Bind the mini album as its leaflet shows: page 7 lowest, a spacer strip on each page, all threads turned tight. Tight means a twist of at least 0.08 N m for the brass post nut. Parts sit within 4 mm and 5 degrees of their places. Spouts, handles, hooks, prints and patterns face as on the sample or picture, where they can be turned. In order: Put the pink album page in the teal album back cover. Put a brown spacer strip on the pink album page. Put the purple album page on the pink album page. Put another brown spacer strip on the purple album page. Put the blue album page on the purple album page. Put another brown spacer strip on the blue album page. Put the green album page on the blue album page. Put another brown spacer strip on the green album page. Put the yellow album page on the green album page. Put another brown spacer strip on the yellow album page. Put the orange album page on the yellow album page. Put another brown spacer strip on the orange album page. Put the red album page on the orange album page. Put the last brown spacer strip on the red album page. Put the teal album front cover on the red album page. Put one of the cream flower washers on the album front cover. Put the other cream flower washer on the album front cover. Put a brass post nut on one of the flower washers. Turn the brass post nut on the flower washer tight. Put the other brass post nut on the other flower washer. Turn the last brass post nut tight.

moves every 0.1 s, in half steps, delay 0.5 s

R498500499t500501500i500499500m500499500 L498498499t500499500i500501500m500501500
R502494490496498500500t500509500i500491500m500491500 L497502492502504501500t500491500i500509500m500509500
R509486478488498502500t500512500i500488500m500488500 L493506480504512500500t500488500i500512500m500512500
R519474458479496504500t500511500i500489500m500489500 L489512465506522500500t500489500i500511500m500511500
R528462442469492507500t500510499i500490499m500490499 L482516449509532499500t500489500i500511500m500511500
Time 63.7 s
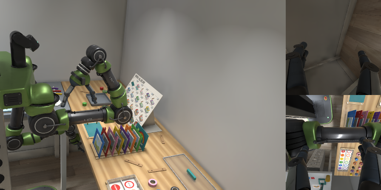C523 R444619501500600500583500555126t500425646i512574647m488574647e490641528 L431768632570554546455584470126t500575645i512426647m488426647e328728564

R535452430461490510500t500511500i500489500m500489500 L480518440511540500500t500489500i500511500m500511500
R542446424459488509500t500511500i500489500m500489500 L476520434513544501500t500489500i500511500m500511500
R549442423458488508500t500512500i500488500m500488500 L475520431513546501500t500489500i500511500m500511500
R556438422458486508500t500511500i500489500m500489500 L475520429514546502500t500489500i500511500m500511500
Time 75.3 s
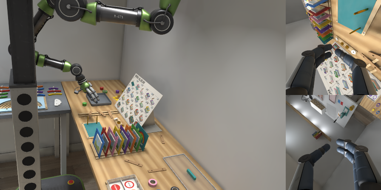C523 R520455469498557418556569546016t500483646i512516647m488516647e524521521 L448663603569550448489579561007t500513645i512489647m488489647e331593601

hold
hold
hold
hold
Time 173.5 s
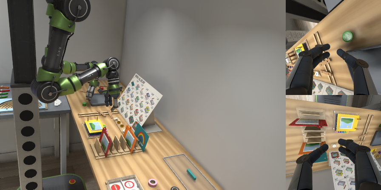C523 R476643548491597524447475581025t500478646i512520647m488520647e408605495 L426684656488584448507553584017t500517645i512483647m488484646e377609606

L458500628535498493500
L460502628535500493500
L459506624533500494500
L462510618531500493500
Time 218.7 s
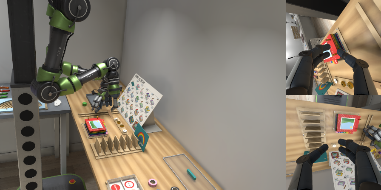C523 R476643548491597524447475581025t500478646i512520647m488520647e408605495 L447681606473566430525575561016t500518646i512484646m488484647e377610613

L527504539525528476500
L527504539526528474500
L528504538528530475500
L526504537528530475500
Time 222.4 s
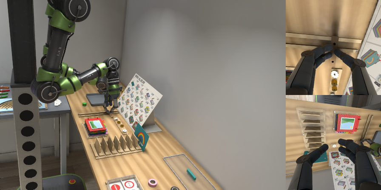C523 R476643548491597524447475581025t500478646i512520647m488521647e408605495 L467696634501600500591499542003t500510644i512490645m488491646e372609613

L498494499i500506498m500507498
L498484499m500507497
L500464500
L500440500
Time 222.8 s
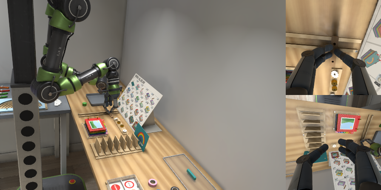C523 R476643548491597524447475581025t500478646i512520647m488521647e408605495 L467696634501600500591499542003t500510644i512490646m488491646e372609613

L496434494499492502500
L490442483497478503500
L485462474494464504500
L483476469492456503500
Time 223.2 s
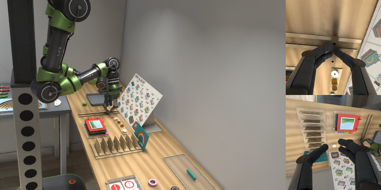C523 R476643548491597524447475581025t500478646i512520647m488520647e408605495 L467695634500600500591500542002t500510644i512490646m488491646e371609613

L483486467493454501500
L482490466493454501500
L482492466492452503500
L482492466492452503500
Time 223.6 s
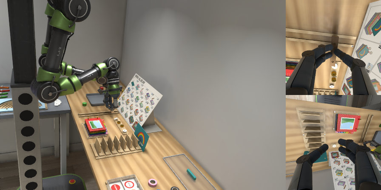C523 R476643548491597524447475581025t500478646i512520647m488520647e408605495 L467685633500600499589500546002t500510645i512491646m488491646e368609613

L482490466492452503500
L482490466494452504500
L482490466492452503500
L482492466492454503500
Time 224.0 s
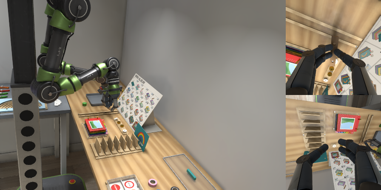C523 R476643548491597524447475581025t500478646i512520647m488520647e408605495 L464682628499600495574504567002t500510645i512491646m488491646e367608614

L480492464492454503500
L480492464492454503500
L480490466492452503500
L480490466492452503500
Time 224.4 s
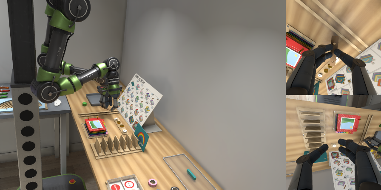C523 R476643548491597524447475581025t500478646i512520647m488521647e408605495 L460681622500600490552508585002t500510645i512491646m488491646e367608616

L480492466492452503500
L482492466492454503500
L482492466492454503500
L480490466492452503500
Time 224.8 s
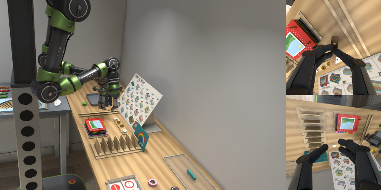C523 R476643548491597524447475581025t500478646i512520647m488520647e408605495 L457679616501599486527513595002t500510645i512491646m488491646e368608618

L480492466492454503500
L481492468492456503500
L483498473496462505500
L489508480500472504500
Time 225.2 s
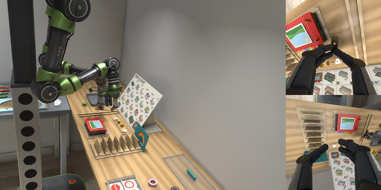C523 R476643548491597524447475581025t500478646i512520647m488521647e408605495 L454678610504598483499517598002t500510645i512491646m488491646e368609619

L493514486505484504500
L497512492503494503500
hold
hold
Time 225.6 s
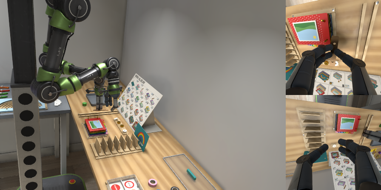C523 R476643548491597524447475581025t500478646i512520647m488521647e408605495 L451677604508598480472521594002t500510645i512491646m488491646e369609619

hold
L488502486
L478504474502500501500
L467506460
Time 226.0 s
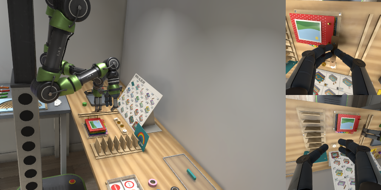C523 R476643548491597524447475581025t500478646i512520647m488521647e408605495 L450678601508598482460520589002t500510645i512491646m488491646e370609620

L464506457504502502500
L466506458
L471506464
L483510478504500502500
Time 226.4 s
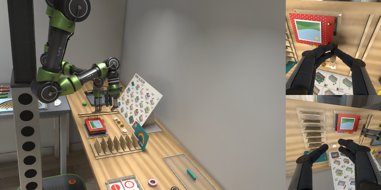C523 R476643548491597524447475581025t500478646i512520647m488520647e408605495 L450678601508598482460520589002t500510645i512491646m488491646e370609620

L492516488506500502500
L498522495508500506500
L500526496510500506500
L501528498513500505500t500495497i500503498m500504498
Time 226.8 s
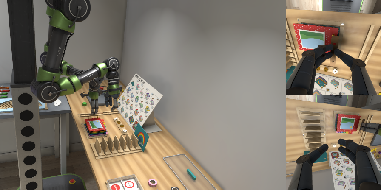C523 R476643548491597524447475581025t500478646i512520647m488520647e408605495 L444679594507598484460518590002t500510645i512491646m488491646e370609622

L501528498511500505500t500501500i500498500m500498500
L499520497507500503500t500506501i500495501m500495501
Li500494501m500494501
hold
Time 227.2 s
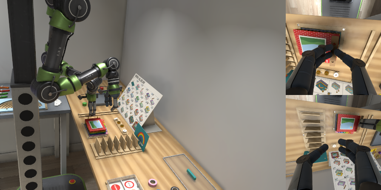C523 R476643548491597524447475581025t500478646i512520647m488520647e408605495 L442682591506599487460514591002t500510645i512491646m488491646e371609623

Li500498500
Lm500499500
hold
L499494502498500499500
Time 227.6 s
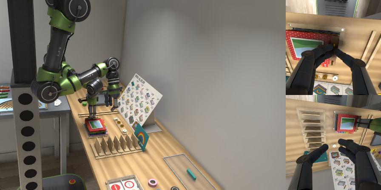C523 R476643548491597524447475581025t500478646i512520647m488520647e408605495 L442687591503600493460507591005t500511644i512489646m488489646e376609621

L499486502494500498500
L498472504489500495500
L497458503484500491500
L505454504481504488500t500499500i500501500m500502500
L521460502479514483500t500495498i500504499m500505498
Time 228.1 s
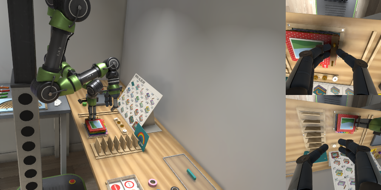C523 R476643548491597524447475581025t500478646i512520647m488520647e408605495 L442687591503600494460507591014t500516645i512485646m488485647e376610621

L539474499481524479500t500499500i500501500m500502500
L554488496485532474500t500495498i500504499m500504498
L563498494489534474500t500500501i500501500m500501500
L566502493490536472500t500496499i500503499m500504499
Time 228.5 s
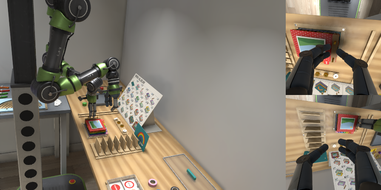C523 R476643548491597524447475581025t500478646i512520647m488521647e408605495 L442682591506599487460514591014t500516645i512485646m488485647e372609622

L566502493490536472500t500503501i500499501m500498501
L565504495491536470500t500498499i500502500m500501500
L565504495491536470500t500502501i500499501m500498501
L568504493491536470500
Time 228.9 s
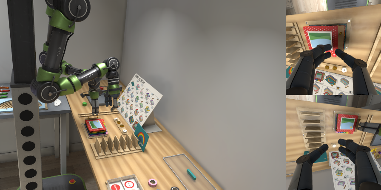C523 R476643548491597524447475581025t500478646i512520647m488520647e408605495 L449678591515596475476528593007t500512644i512488646m488488646e368608623

L568504493490538472500
L568504493490538472500
L566504493490536472500
L566504493490536472500
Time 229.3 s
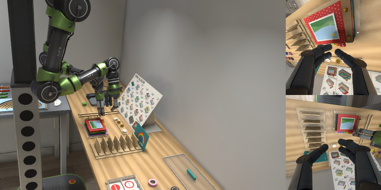C523 R476643548491597524447475581025t500478646i512520647m488520647e408605495 L461679589523591465501536593006t500512644i512489646m488489646e368608622

L568504493490536472500
L567504495490536472500
L568504493490536472500
L568504493490536472500
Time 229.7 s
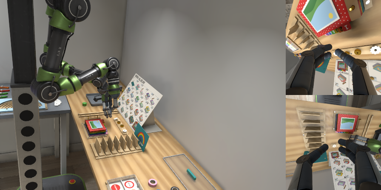C523 R476643548491597524447475581025t500478646i512520647m488521647e408605495 L473679588528584454527539588008t500513645i512488647m488488647e370609620

L568504493490536472500
L567504495491536470500
L567504495491536470500
L567504495490536472500
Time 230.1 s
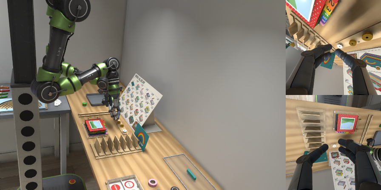C523 R476643548491597524447475581025t500478646i512520647m488520647e408605495 L484680586530576442552538577008t500513645i512488647m488488647e375610617

L568508487492534473500
L565514473492530477500
L553522461496522483500
L535524456498512490500
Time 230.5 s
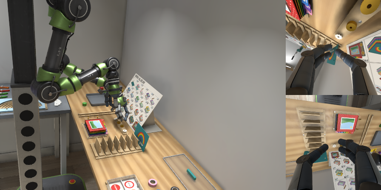C523 R476643548491597524447475581025t500478646i512520647m488521647e408605495 L496681584528567431573532561008t500513645i512488647m488488647e385610615

L517520464
L506510476
hold
hold
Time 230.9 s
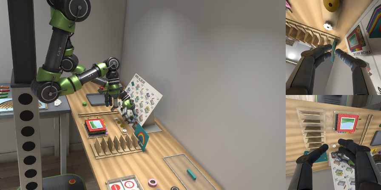C523 R476643548491597524447475581025t500478646i512520647m488520647e408605495 L508682581523560423587523544008t500513645i512488647m488488647e399609615

hold
L505500487501500498500
L510504472502498496500
L513504464
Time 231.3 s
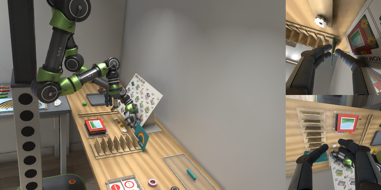C523 R476643548491597524447475581025t500478646i512520647m488521647e407605495 L511686576522559422589521541008t500513645i512488647m488488647e408607615

L510506465502496496500
L509506469
L507508473
L508506475501498498500
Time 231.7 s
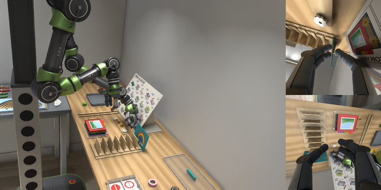C523 R476643548491597524447475581025t500478646i512520647m488520647e408605495 L512686574522559422589520541008t500513645i512488647m488488647e409607614

L507506477
L504504484
hold
hold
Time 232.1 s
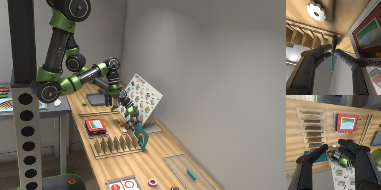C523 R476643548491597524447475581025t500478646i512520647m488520647e408605495 L514687569525559423589519543008t500513645i512488647m488488647e411607613

Lt500496500i500504500m500504500
Li500505500m500505500
L498498499500498500500t500495500i500505500m500505500
Lt500495500i500505500m500505500
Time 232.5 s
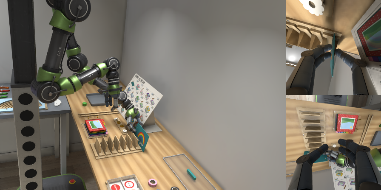C523 R476643548491597524447475581025t500478646i512520647m488520647e408605495 L515688565525559423588518543008t500513645i512488647m488488647e413606611

Lt500499499i500502499m500502499
Lt500495497i500505497m500505497
Lt500491495i500508496m500508496
Lt500490495
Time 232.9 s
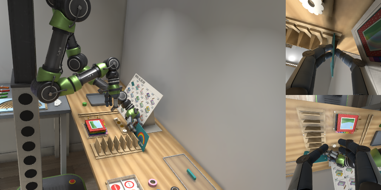C523 R476643548491597524447475581025t500478646i512520647m488521647e408605495 L515688565525559423588518543002t500510645i512491647m488491647e414606611

Li500508497
Lm500508497
L497498501
hold
hold
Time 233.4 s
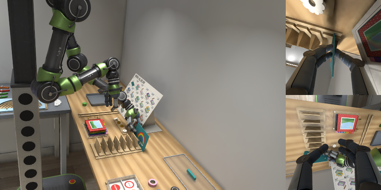C523 R476643548491597524447475581025t500478646i512520647m488520647e408605495 L515688565526559424588518544000t500508645i512492646m488492646e413606611

L496484514499502502500
L494470530499506502500
L489458547497506503500
L482454560
L473448580
L464446598
L458442611
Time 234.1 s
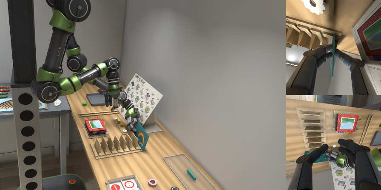C523 R476643548491597524447475581025t500478646i512520647m488520647e408605495 L515687566525559423588519543000t500508644i512493646m488492647e413606611

L452442615499502502500
L444448603495500511500
L433458583491500522500
L428478548486498533500
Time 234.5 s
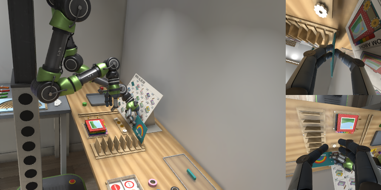C523 R476643548491597524447475581025t500478646i512520647m488520647e408605495 L512679577523558422589520541000t500508644i512493646m488492647e406608614

L427494515486498540500
L429504494484498543500
L430506486483498545500
L428508485481498546500
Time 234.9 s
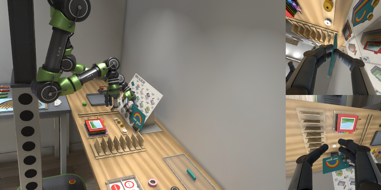C523 R476643548491597524447475581025t500478646i512520647m488520647e407605495 L504670595521558421588524541000t500508644i512493647m488492647e396610617

L428508485481498546500
L428508485483498545500
L430508486483498545500
L430508486483498545500
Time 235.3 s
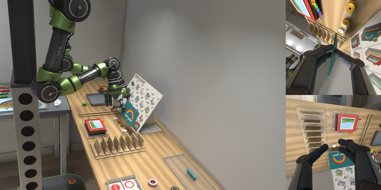C523 R476643548491597524447475581025t500478646i512520647m488520647e408605495 L492669599509555417580546539000t500508644i512493647m488492647e392610617

L430510486482498544500
L428510485482500544500
L428510485482500544500t500492497i500508496m500509496
L428508485483500547500
